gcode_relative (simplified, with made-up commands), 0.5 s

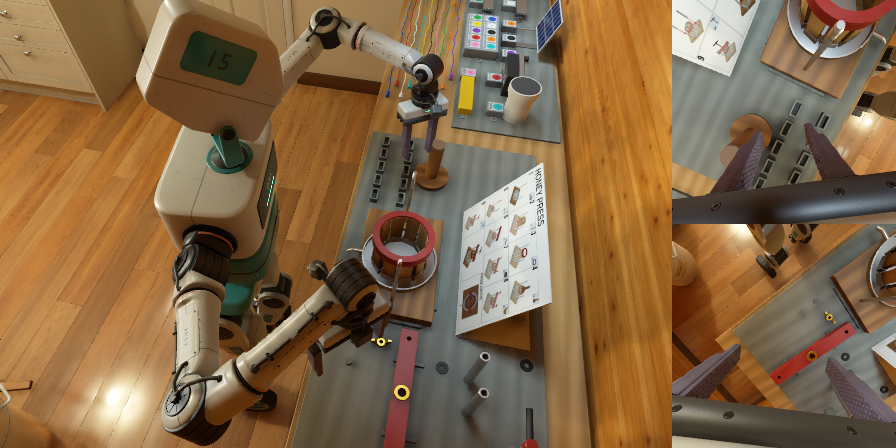R 360 -360 319, 0 0 -100, 79 61 0, 128. L 513 291 218, 3 -8 -100, -90 -44 1, 62. Base. Camera 365 -685 1178, -5 58 -81, 100 9 0

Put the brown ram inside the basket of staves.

T2 G91 G1 X63.1 Y71.3 Z-6.1 A4.0 B2.2 C-0.4 S62.3
